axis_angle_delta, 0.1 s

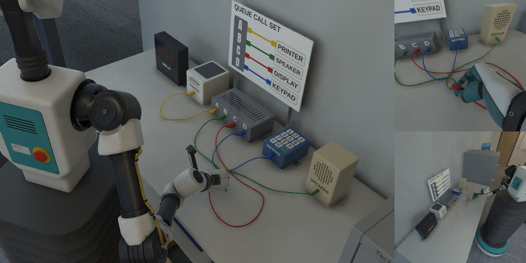R 314 -343 44, 56 31 -77, 48 -88 -1, 0, tips 16 36 124, 16 58 125, 6 44 65, -10 41 58, -22 41 52. Base. Camera -651 -615 1119, 72 25 -65, 33 -95 0

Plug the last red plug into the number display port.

position: 1.4 1.2 4.8; rotation: 0.78 -0.11 -0.61 8.9; gripper: 0.0; thumb: 0.1 1.0 -0.3; index: 0.1 -0.9 -0.3; middle: 0.0 0.0 -0.1; ring: 0.0 0.1 -0.1; little: 0.0 0.0 -0.1
base: 0.0 0.0 0.0
